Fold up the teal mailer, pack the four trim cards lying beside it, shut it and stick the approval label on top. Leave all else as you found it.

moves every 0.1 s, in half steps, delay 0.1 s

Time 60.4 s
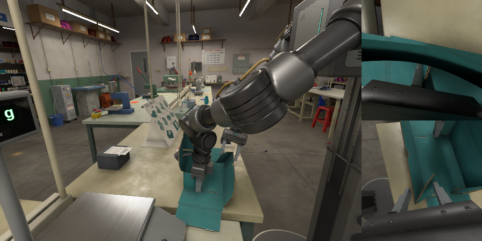C516 R549603434466582454406476526042e602539523 L512613393494600502528500596002e532518339

R488502492497500492490
R491502498498500496490
R497502500499500499495
R497502500500500500494
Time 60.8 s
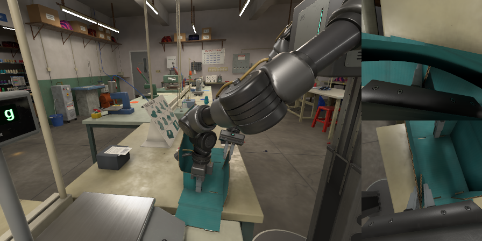C516 R548604433470583453405480526011e600539521 L512613393494600502529500596002e532518339

hold
R501502499500498497500
hold
hold
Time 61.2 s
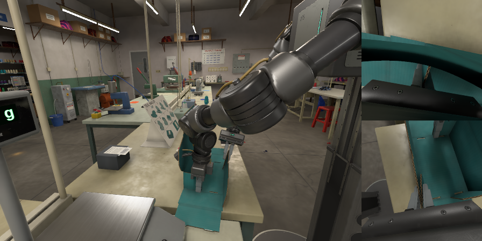C516 R547603433469583454406480527008e600539521 L512613393494600502529500596002e532518339

R501502501
hold
hold
R497502500500500500500
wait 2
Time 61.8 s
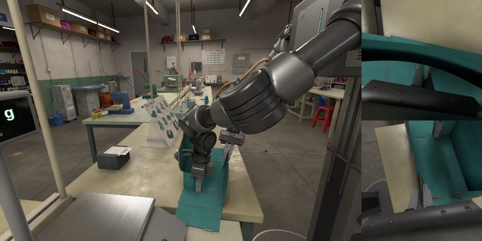C516 R547603433468583454406479527008e600539521 L512613393494600502529500596002e532518339

hold
R497502500500498497536
hold
hold
hold
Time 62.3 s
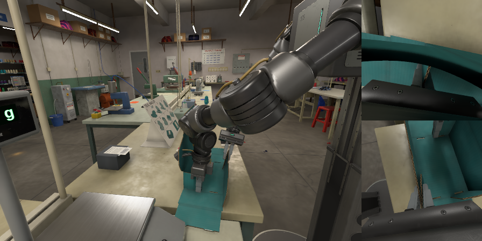C516 R547603433469583454406480527015e600539521 L512613393494600502529500596002e532518339

R497502500500500500500
hold
R502490507500498500500
R514460523500496497500
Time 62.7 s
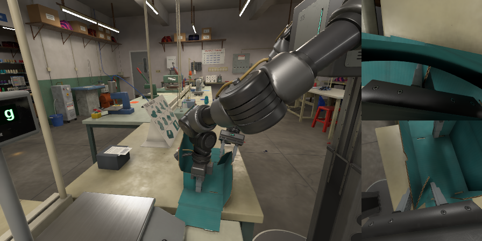C516 R548603433469583454406480527044e600539521 L512613393494600502529500596002e532518339

R525430541
R528416549
R525426544500500500500
R513456525
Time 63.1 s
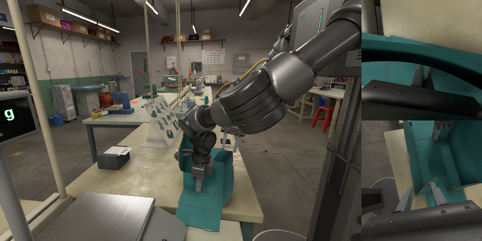C516 R553590440470583453405480525044e601532532 L512613393494600502529500596002e532518339

hold
R494500500
hold
hold
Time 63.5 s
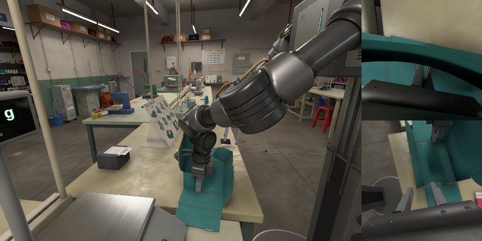C516 R554587442470583453405480525044e600531533 L512613393494600502529500596002e532518339

hold
hold
hold
hold
R483516531500532476540
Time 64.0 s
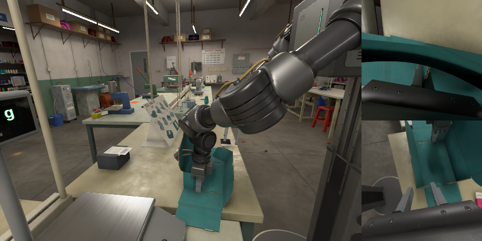C516 R554587442470583453405480525044e600531533 L512613393494600502529500596002e532518339

R471532560500564455540
R460544582502590440540
R461548586506598439540
R463546587511604443540e446480479
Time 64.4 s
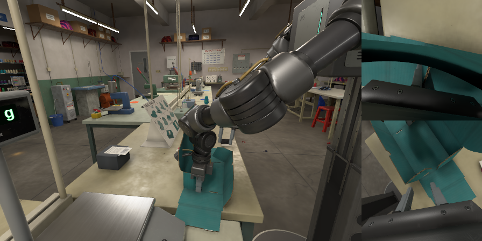C516 R548594456480592467429509569044e594528531 L512613393494600502529500596002e532518339

R463548587514606448540e435466483
R462550582517604456540e430458483
R466552574519598463540e435462477
R474552557518578473500e454484470
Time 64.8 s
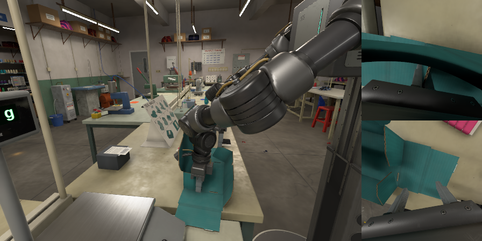C516 R542603472494599487493513599084e582522528 L512613393494600502529500596002e532518339

R483554541515556484500e475504467
R490546520509530492500
R495534509
R496522502
